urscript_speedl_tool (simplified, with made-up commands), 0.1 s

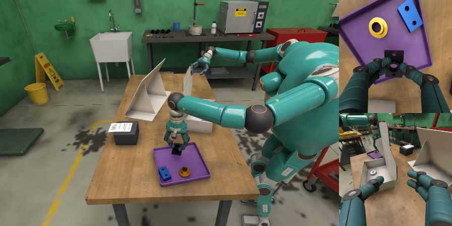R 175 482 1253, -50 36 -79, -85 0 53, 50, tips 0 -34 145, 12 33 146, -12 33 147. L 22 614 678, 0 100 0, -98 0 22, 22, tips 0 18 145, 12 -17 146, -12 -24 146. Base. Camera 1495, -1 54 84, 100 2 0

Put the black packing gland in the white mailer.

right: speedl(in_tool([0.000, 0.000, 0.000, 0.00, 0.00, 0.00]), a=5)
right: rq_move(154)
right: set_thumb([0.000, 0.000, 0.000])
right: set_index([0.000, 0.000, 0.000])
right: set_middle([0.000, 0.000, 0.000])
left: speedl(in_tool([-0.135, -0.097, -0.058, -0.02, 0.00, -0.65]), a=5)
left: rq_move(242)
left: set_thumb([0.000, 0.000, 0.000])
left: set_index([0.000, 0.000, 0.000])
left: set_middle([0.000, 0.010, -0.005])
set_base([0.000, 0.000, 0.00])
